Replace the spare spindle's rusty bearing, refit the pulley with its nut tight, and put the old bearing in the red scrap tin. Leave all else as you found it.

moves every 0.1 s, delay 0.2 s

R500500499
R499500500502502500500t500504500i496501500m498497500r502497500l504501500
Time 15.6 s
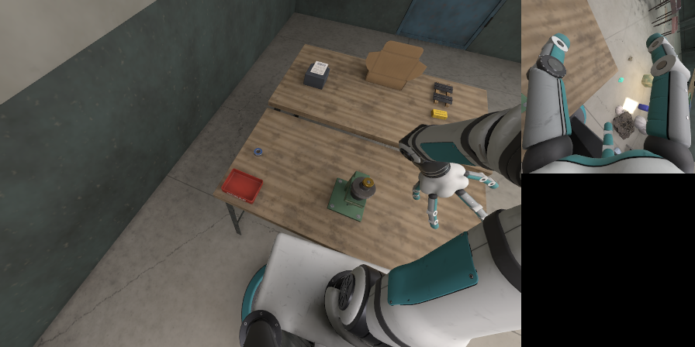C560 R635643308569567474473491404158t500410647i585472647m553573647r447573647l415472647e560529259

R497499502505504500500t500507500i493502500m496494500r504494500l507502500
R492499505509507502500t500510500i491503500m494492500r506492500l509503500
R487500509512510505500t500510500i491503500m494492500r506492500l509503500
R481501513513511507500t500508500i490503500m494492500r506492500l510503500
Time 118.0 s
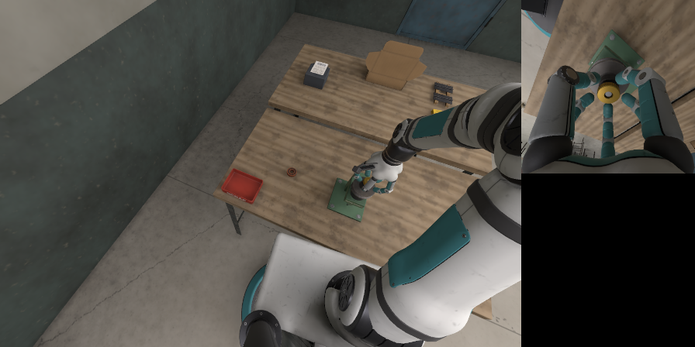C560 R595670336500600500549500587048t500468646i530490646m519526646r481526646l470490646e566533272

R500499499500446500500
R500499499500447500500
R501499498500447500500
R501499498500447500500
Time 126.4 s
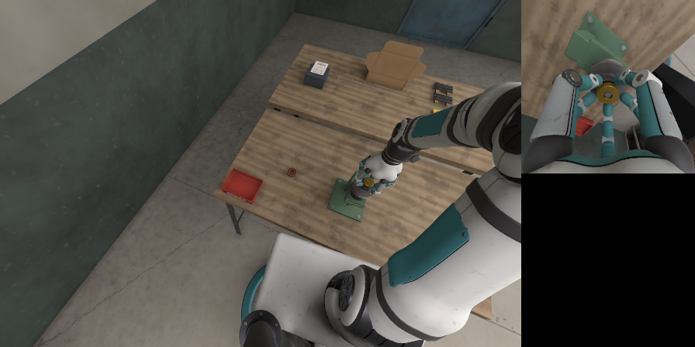C560 R595671336500600499434499424038t500474647i525492647m516522647r484522647l474491647e566534273

Rt500506496i491503495m495493495r506492495l508503495
Rt500511494i485505491m491488492r510487491l515505491
Rt500514493i481506489m489485490r512484489l518506490
R500499498500507500500m489486491r512484490
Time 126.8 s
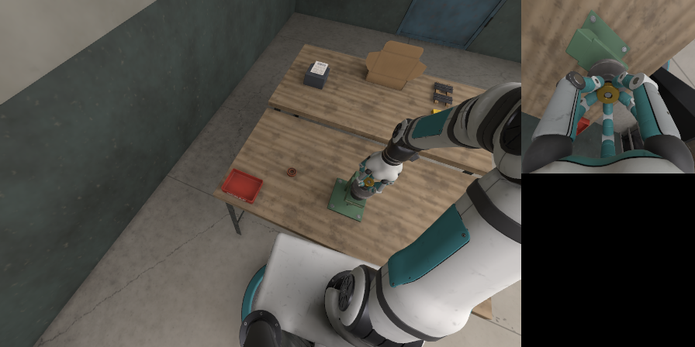C560 R595671336500600500437500423032t500476647i522493647m514519646r485520647l477492647e566534273

R500498499500516500500r511485491
R500498499500530500500
R501498499500544500500
R500498499500551500500
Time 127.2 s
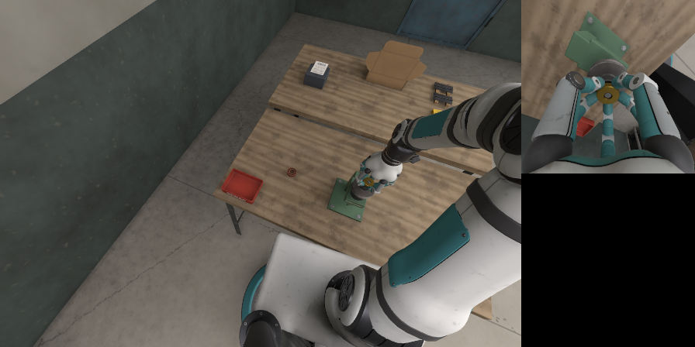C560 R595671336500600500428500430030t500477646i521493646m514518646r486519646l478492646e566534273

R500498499500553500500
R500498499500554500500
R501498499500554500500
R501498499500554500500
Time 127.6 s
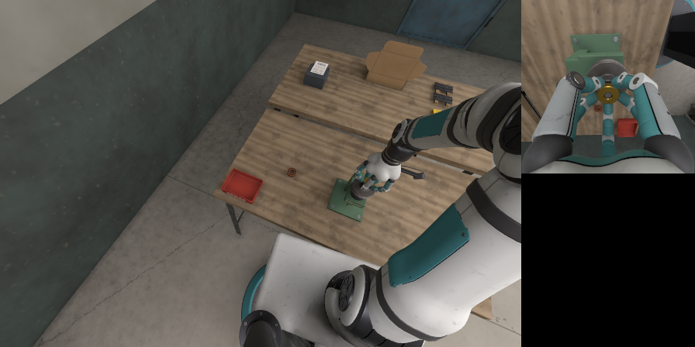C560 R595671336500600500400500493030t500477646i521493646m514518646r486519646l478493646e566534273

R500498499500554500500
R501498499500553500500
R501498499500553500500
R501498499500554500500
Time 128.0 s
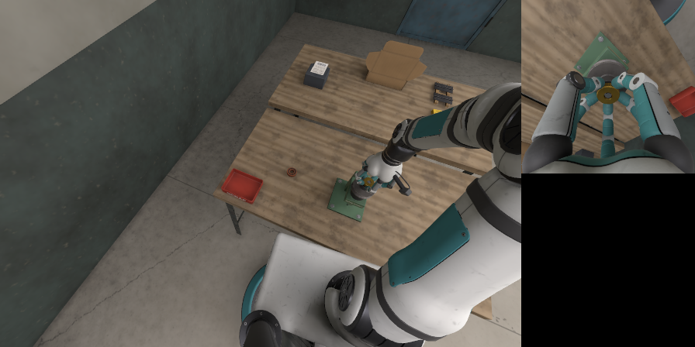C560 R595671336500600500426500567030t500478646i521493646m514518646r486519646l478493646e566534273

R501498499501554500500
R501498499501553500500
R501498499500553500500
R501498499500554500500
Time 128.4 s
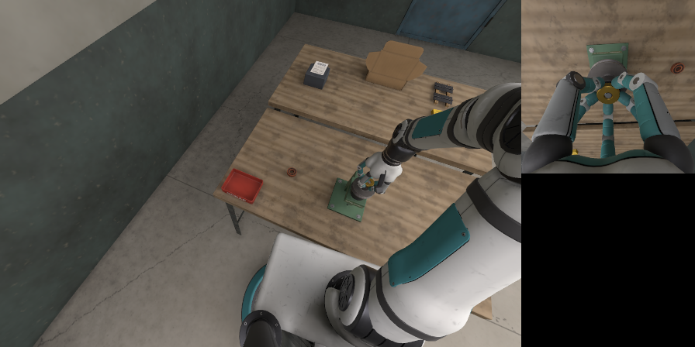C560 R595671336500600500496500600030t500478646i521493646m514518646r486519646l479493646e567534273

R501498499500554500500
R501498499500553500500
R501498499500553500500
R501498499500554500500
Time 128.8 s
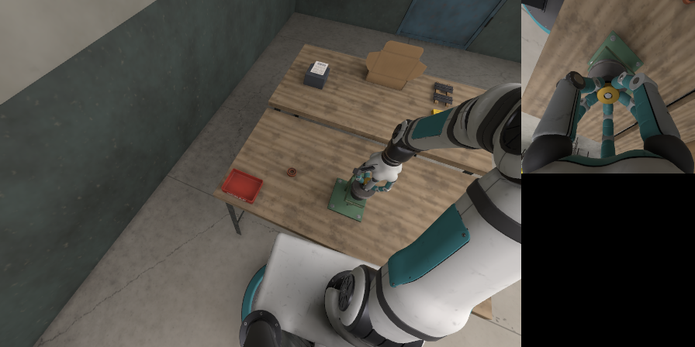C560 R595671336500600500568500573030t500478646i521493646m514518646r486519646l478493646e566534273

R501498498500554500500
R501498498500553500500
R501498498500553500500
R501498498500554500500
